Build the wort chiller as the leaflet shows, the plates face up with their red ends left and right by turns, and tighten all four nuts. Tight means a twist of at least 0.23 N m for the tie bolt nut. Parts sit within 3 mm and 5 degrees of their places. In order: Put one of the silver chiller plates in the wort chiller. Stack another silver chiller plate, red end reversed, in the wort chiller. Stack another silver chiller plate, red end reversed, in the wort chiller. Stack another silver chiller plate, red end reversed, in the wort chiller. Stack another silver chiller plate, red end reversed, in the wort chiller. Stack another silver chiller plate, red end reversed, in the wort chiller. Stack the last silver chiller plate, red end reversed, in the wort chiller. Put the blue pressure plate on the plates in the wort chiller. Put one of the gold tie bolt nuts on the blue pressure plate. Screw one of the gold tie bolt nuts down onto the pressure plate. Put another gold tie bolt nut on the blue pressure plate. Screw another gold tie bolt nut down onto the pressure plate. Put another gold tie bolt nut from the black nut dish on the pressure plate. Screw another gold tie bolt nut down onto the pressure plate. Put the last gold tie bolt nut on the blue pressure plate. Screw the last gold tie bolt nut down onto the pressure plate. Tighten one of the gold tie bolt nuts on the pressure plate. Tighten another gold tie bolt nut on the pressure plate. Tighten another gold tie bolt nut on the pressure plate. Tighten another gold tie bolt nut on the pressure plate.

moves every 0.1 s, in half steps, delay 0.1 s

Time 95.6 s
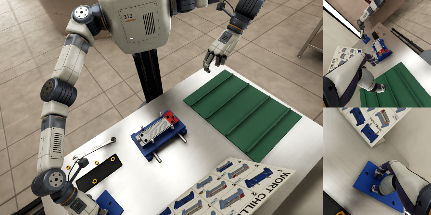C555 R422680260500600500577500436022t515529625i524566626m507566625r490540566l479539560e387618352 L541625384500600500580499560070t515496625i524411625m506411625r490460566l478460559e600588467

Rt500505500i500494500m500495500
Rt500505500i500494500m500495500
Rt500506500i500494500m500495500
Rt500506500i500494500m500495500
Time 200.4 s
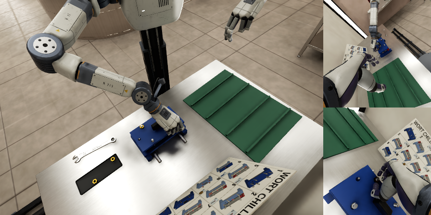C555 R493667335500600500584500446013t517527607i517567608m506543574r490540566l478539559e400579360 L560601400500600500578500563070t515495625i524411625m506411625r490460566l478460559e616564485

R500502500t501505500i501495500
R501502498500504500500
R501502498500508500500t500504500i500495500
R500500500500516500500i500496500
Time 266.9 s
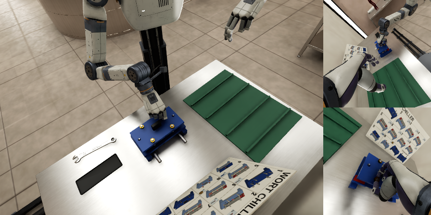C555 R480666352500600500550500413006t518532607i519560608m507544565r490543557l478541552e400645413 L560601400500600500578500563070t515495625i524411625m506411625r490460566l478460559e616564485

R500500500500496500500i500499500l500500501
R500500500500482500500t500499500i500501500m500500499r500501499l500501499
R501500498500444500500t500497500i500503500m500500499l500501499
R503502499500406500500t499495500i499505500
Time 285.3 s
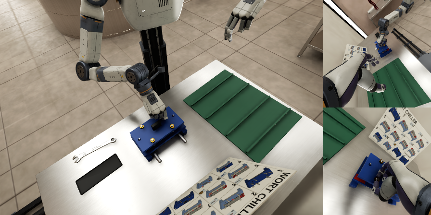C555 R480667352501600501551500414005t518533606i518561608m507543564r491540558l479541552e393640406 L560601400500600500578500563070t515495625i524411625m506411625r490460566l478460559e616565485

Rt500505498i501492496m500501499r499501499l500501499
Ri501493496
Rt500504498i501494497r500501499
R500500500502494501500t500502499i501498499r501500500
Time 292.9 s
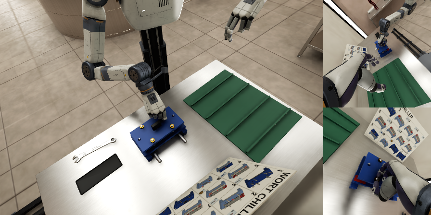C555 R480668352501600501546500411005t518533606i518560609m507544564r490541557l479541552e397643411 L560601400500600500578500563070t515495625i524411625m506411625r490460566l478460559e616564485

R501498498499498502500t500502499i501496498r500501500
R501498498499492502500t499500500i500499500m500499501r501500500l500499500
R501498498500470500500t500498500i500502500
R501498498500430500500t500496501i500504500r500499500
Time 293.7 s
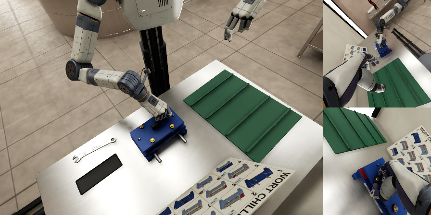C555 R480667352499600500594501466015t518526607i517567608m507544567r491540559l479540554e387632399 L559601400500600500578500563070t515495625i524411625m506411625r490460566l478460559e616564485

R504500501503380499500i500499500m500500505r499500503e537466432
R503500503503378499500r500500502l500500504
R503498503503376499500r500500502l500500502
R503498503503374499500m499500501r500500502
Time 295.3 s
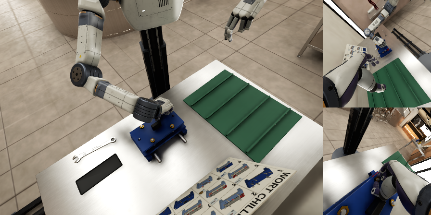C555 R481667353500600500547500588006t517532607i518561608m506544574r490540566l478539559e408620375 L560601400500600500578500563070t515495625i524411625m506411625r490460566l478460559e616564485

R497502497500614500500t502514492i503485491
R495500496500624500500t501512494i502487493m500500497r500500497l501500497
R494500498500624500500i503486493m500500497r500500497
R494500498498620499500t501511495i503487494m500500497r500500497l500500498
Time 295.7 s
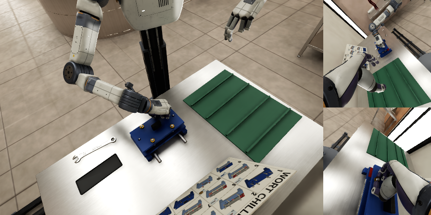C555 R481667352499600501595501531005t518533606i518561608m507544571r490540563l479539556e394624384 L560601400500600500578500563070t515495625i524411625m506411625r490460566l478460559e616564485

R496502501498618499500t500509496i501488494m500500497r500500497l500500498e461534567
R497502501499618497500t501508497i497490495m500500497r500500497l500501498
R497502501501620498500t501506497i499491495m500500497l500501498
R496502499500624500500m500500497r500501497l500501498e559572576
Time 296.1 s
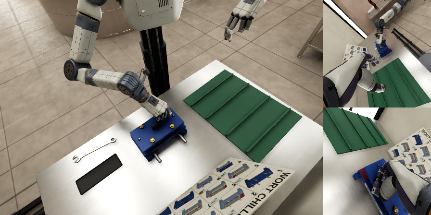C555 R480667352500600501587500451005t518533606i518560608m507544567r490540559l479540554e386631397 L560601400500600500578500563070t515495625i524411625m506411625r490460566l478460559e616565485

R496500499500606500500t501505498i502492496m500500497l500501498
R498500499497560501500m500501498
Rt500504498i501493496m500501498r499501499l500501499
hold
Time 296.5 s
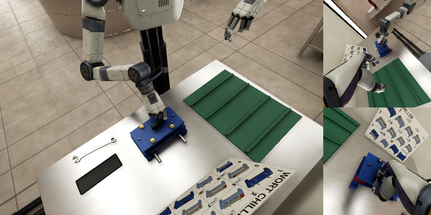C555 R480667352500600500546500411005t519532606i519560608m507544563r490541557l478541551e396642409 L560601400500600500578500563070t515495625i524411625m506411625r490460566l478460559e616564485

R498500499500500500500r500502499
Rt500503498i501495497
R498500499500496500500t500501499i501498499r500499500
R499498497500484500500t500499500i500501500
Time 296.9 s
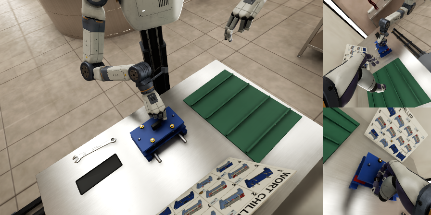C555 R480667352500600500546500411005t519532606i518560608m507545563r490543556l478542551e397642409 L560601400500600500578500563070t515495625i524411625m506411625r490460566l478460559e616564485

R501498498500450500500t500497500i500503500
R503500499500412500500t499495500i499505500
R501502498502390501500t498494501i499506499m500499505r500500503l500499501
R501500498503386499500t498498500i499504499m500498507r500499503l501498505
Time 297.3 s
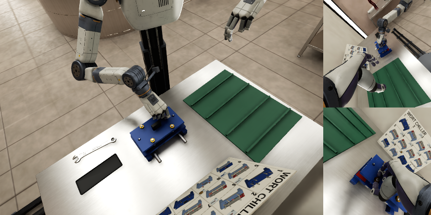C555 R480667352499600500579501439012t519528606i518564608m507545563r490541556l478542551e390637404 L560601400500600500578500563070t515495625i524411625m506411625r490460566l478460559e616564485

R503498499501384498500t499500500i500501500m500498507r500499507l500499504e492446432
R504498499501384498500m500500506l500499502
R504498501501384498500m500501505l501498503
R504498501503384499500r500500502
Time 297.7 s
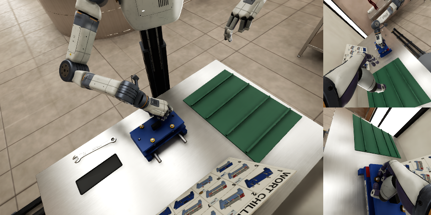C555 R480667352499600499599501514013t517527606i518567608m507543572r490540563l478540555e387625389 L560601400500600500578500563070t515495625i524411625m506411625r490460566l478460559e616564485

R501498503503382499500r500500502
R501498503503388499500l500500502
R501498503502424501500
R502498501502464501500
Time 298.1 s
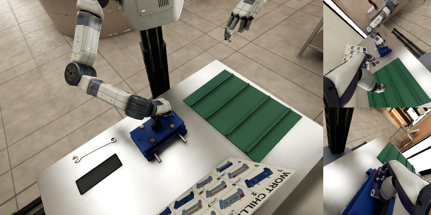C555 R481667352500600500561500579013t517527606i518567608m507544574r490540565l479538558e401620377 L560601400500600500578500563070t515495625i524411625m506411625r490460566l478460559e616564485

Rl500501501
R499500502
hold
hold
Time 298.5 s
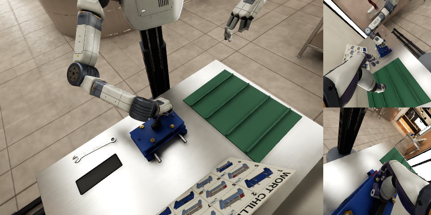C555 R481667352500600500554500584013t517527606i518567608m507544574r490540566l479539560e405619375 L560601400500600500578500563070t515495625i524411625m506411625r490460566l478460559e616564485

R500502500500502500500t500505500i500495500
R500504500500504500500
R500502500500506500500i500495500
R500500500500516500500t500502500i500496500
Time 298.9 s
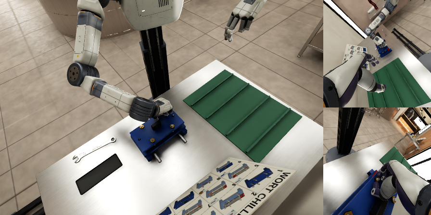C555 R481667352500600500556500583007t517531607i518563608m507544574r490540566l479539560e404619375 L560601400500600500578500563070t515495625i524411625m506411625r490460566l478460559e616564485

R498500499500550500500i500499500
R499502497500588500500t500503497i501494496m500500499l500500499
R497502497500608500500t502510494i503488493m500500497r500500497l501500497
R496500499498614499500t502512493i503485491
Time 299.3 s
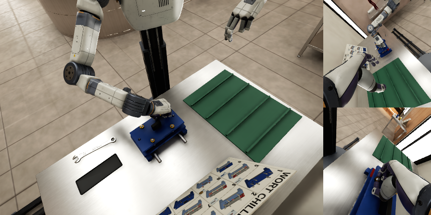C555 R481668352499600500585500552006t517532606i518561608m507544573r490540565l478539559e397622380 L560602400500600500578500563070t515495625i524411625m506411625r490460566l478460559e616564485

R496500499498614499500t502510495i502487493m500500497r500500497l501501497
R496500501500614500500t501511495i502486493m500500497r500500497l501500498e456530564
R496498501501614498500t500510496i502487494m500500497l500500498
R497500501498614499500t500509496i502488494m500500497r500500497l500500498
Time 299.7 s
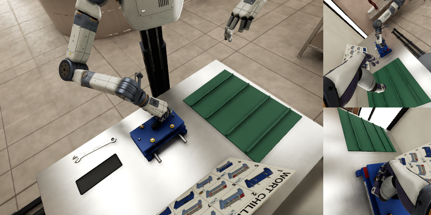C555 R480668352499600501597501476005t518533606i518561608m507544569r490540561l479540556e385626392 L560601400500600500578500563070t515495625i524411625m506411625r490460566l478460559e616564485

R497500501498616499500t500508496i502489494m500500497l500500498
R497500501500608500500t500507497i502490495m500500497r500501497l500501498
R497500501500572500500t500506497i502491495m500500497l500501498
Rt500505498l500501498
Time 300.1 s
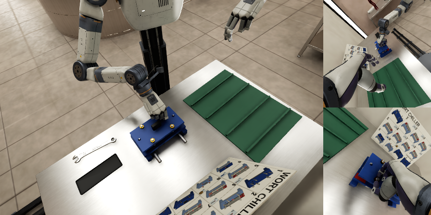C555 R480668352501600501554500416005t518533606i518561608m507544565r490540558l479540553e391638404 L560601400500600500578500563070t515495625i524411625m506411625r490460566l478460559e616564485

Ri501492496m500501498r500501499
Rt500504498l500501499
R500500500500500500500r499501499
R500498500500498500500t500502499i501496498
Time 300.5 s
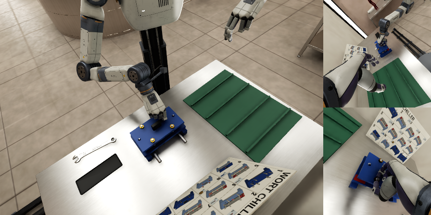C555 R480668352500600500549500413005t518533606i518560608m507545563r490541557l478541551e394640406 L560601400500600500578500563070t515495625i524411625m506411625r490460566l478460559e616564485

R500496500500492500500t499500500i500499500m500499501r500499500l500499500
R503496499500464500500t500498501i500502500
R503498499500422500500t500496500i500504500
R501500498500392500500t500494501i499507499m500500503r500500502l501500501e446434440
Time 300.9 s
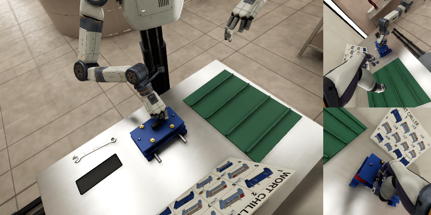C555 R480667352500600500564500423007t518531607i518562609m507544564r490540557l478541551e392638405 L560601400500600500578500563070t515495625i524411625m506411625r490460566l478460559e616564485

R501500498500382500500t499495500i499505499m500500506r500501505l501499503
R501500498501382498500t500499499i500502499m500500506r500500505
R503498499503384499500t500501499m500500506l500499505e520460437
R502498501503384499500m500500504r500500502
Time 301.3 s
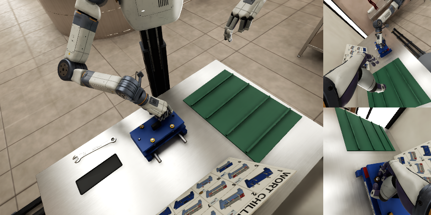C555 R480667352499600500600501493014t518527606i517567608m507544570r490541561l479540554e385626392 L560601400500600500578500563070t515495625i524411625m506411625r490460566l478460559e616564485

R503498503503380499500m499500503r500500502l500500504
R503500503501378498500r500500502
R503500503501376498500m500500501r500500502
R501498503502392501500r500500502
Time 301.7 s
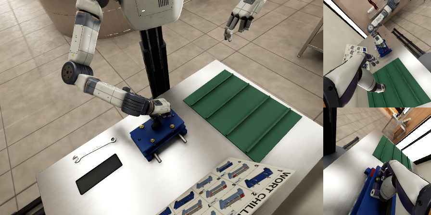C555 R480667352500600499573501569013t518527606i518567607m506543574r490540564l478539559e396621380 L560601400500600500578500563070t515495625i524411625m506411625r490460566l478460559e616564485

R502498501502436501500l501500501
hold
hold
hold
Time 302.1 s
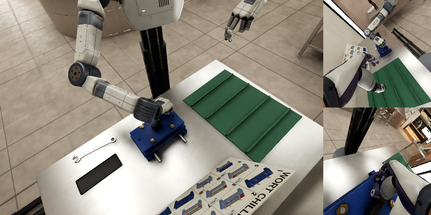C555 R481667353500600500541500591013t518527606i518567607m506543574r490540566l479539560e407618373 L560601400500600500578500563070t515495625i524411625m506411625r490460566l478460559e616564485

Rt500503500i500497500
R500504500499504502500t500505500i500495500
R500504500499506502500
R500502500500506500500i501495500
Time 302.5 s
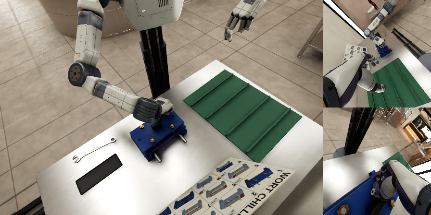C555 R481668353500600500543500590008t518531606i518564608m506543574r490540566l479539560e408618373 L560601400500600500578500563070t515495625i524411625m506411625r490460566l478460559e616564485

R500498500500512500500i501495500
R500500500500524500500t500499499i500498499
R499502497500558500500t501507496i501492495m500500498r500500498l500500498
R499502497500594500500t502515492i503486491m500500497r500500497
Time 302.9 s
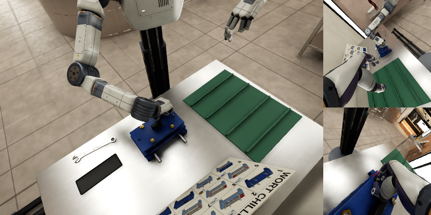C555 R481668353499600500555501584006t517531606i518561608m506543574r490540566l479539560e406619374 L560601400500600500578500563070t515495625i524411625m506411625r490460566l478460559e616564485

R497500497500616500500t502517491i503484490m500500497l500500497
R494500498501622498500i502482489m500500497r500500497
R496500501499620497500t502518491i500482489m500500497r500500497l501500498
R497500501498616499500m500500497r500500497l501501498e457540574
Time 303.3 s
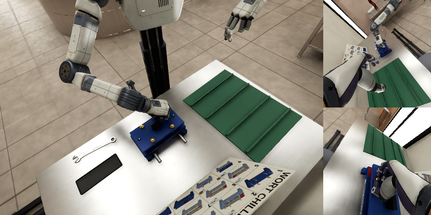C555 R481668352499600501598501520004t518533605i521561608m506544570r490540562l479539556e391623384 L560601400500600500578500563070t515495625i524411625m506411625r490460566l478460559e616564485

R497500501500614500500t502517491m500500497r500500497l501501498e487556578
R498502499501618498500i503481488m500500497l500500498
R498502499498618499500m500500497r500501497l500500498
R498502499498618499500
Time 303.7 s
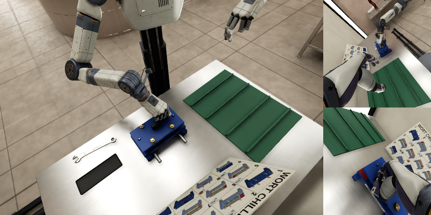C555 R480668352500600501582501443004t518533606i519561608m507544566r491540559l479540554e386632399 L560601400500600500578500563070t515495625i524411625m506411625r490460566l478460559e616564485

R498500499498584499500m500501498r499501498l500501498
R499500497500538500500
hold
Rm500501499r500502499l500501499
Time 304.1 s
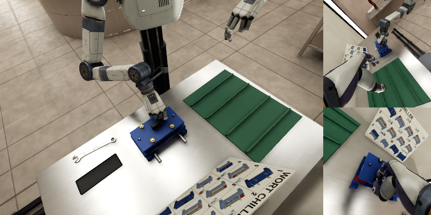C555 R480668352501600500546500411005t518533606i519560608m506545564r490541556l479541552e396642409 L560601400500600500578500563070t515495625i524411625m506411625r490460566l478460559e616564485

hold
Rt501511494i502488493r500501500
R499498497499498502500t500502499i500498499m500499501r500499501l500499501
R501496498499496502500t500498500i500502500r500499500
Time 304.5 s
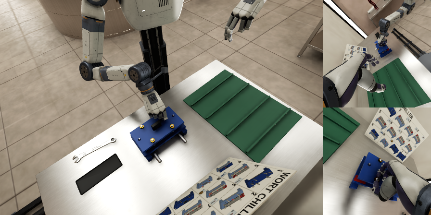C555 R480668352500600500546500411005t519533606i520560608m506545563r490543556l478542551e396642408 L560601400500600500578500563070t515495625i524411625m506411625r490460566l478460559e616564485

R501496498500492500500t499496500i499504500r500499500
R500500500500474500500t499494502i499507500m500500502r500499501l501500501
R500502500500436500500t499495501m500499505r500500504l501498503
R502502501500402500500t499498500i499502500m500499507r500499503l501499505
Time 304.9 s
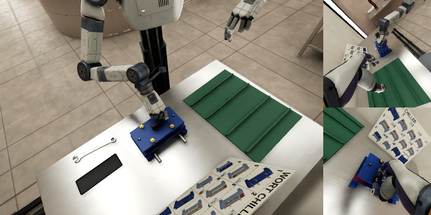C555 R480667352500600500558500419013t518528607i519566609m506544565r490541557l478541552e394641407 L560601400500600500578500563070t515495625i524411625m506411625r490460566l478460559e616564485

R501500498500388500500i499500499m500500506r500499506l500499504e453434432
R501500498503384499500t500501499m500500505l500499503
R503498499503382499500r500500504l500499502
R502498501501384498500r500500502e533464437
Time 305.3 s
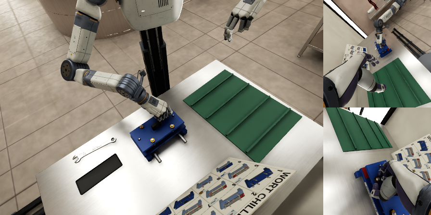C555 R480668352499600500598501483014t517527607i517567608m506543573r490540563l478539557e385628394 L559601400500600500578500563070t515495625i524411625m506411625r490460566l478460559e616565485

R504498501501384498500r500500502l501500502
R503498503503382499500m500500501
R503498503503380499500l500501501
R503500503502398501500
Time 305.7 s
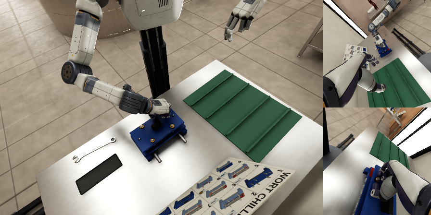C555 R480667352500600499580501560013t518527606i517567608m507543574r490540566l479538559e394622382 L560601400500600500578500563070t515495625i524411625m506411625r490460566l478460559e616564485

R502500501502442501500
hold
hold
hold
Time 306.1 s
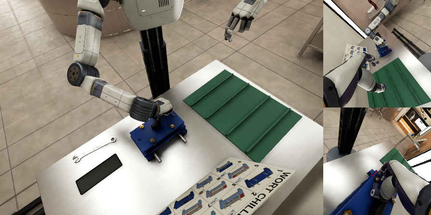C555 R481667352500600500554500584013t518527606i517567608m506543574r490540566l478539560e405619375 L560602400500600500578500563070t515495625i524411625m506411625r490460566l478460559e616564485

R500502500500502500500t500503500i500497500
R502504501500504500500t500505500i500495500
R502504501500504500500
R500502500500506500500i501495500
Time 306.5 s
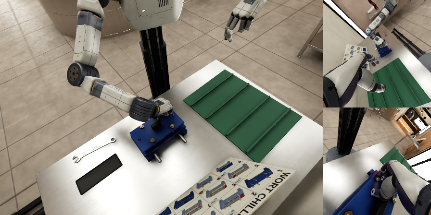C555 R481668352500600500555500583008t518531606i518563608m507543574r490540566l478539560e405619375 L560601400500600500578500563070t515495625i524411625m506411625r490460566l478460559e616564485

R498500499500512500500i501495500
R498500499500522500500t500499499i500497499
R498502499500550500500t501507496i502491495m500500497r500500498l501500498
R499502497500578500500t502515492i503485490r500500497
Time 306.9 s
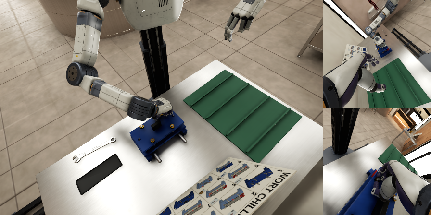C555 R481668353500600500565500576006t517531606i518561608m507543574r490540566l478539559e403620377 L560601400500600500578500563070t515495625i524411625m506411625r490460566l478460559e616564485

R497500497500594500500t502517491i503484489m500500497l501500497
R496500499500600500500t502517491i503482489m500500497r500500497
R496502501500602500500t502518491i502481489m500500497r500500497l500500498
R496502501500600500500m500500497r500500497l500500498
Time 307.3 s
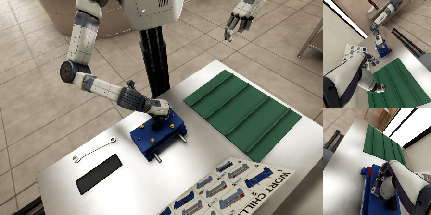C555 R481668352499600500598501521004t518533606i518561608m507543570r490540562l479539556e391624385 L560601400500600500578500563070t515495625i524411625m506411625r490460566l478460559e616564485

R496502499498598499500m500500497r500500497l500500498
R498502499499594497500
R498502499499562497500i504481488m500500497r500501497l500501498
hold
